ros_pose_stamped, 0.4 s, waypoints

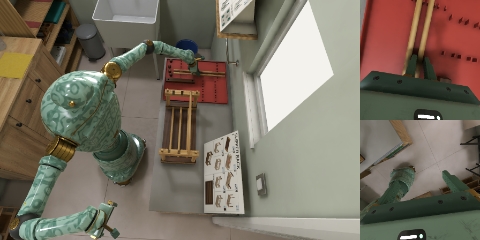R 403 -424 310, 0 0 -100, 0 -100 0, 110. L 490 692 22, 45 14 -88, 30 -95 0, 18. Base. Camera 660 -317 1297, -12 41 -90, 94 35 3
right_pose: {position: {x: 0.4034, y: -0.4236, z: 0.3100}, orientation: {x: -1.000, y: 0.000, z: 0.001, w: 0.001}}
right_gripper: {position: 0.1100}
left_pose: {position: {x: 0.4905, y: 0.6916, z: 0.0215}, orientation: {x: -0.959, y: -0.147, z: -0.240, w: 0.037}}
left_gripper: {position: 0.0184}
base: {forward: 0.0000, left: 0.0000, turn_left: 0.000}

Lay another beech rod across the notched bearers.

right_pose: {position: {x: 0.4035, y: -0.4237, z: 0.3098}, orientation: {x: -1.000, y: 0.000, z: 0.001, w: 0.001}}
left_pose: {position: {x: 0.4901, y: 0.6914, z: 0.0213}, orientation: {x: -0.959, y: -0.147, z: -0.240, w: 0.037}}
left_gripper: {position: 0.0004}
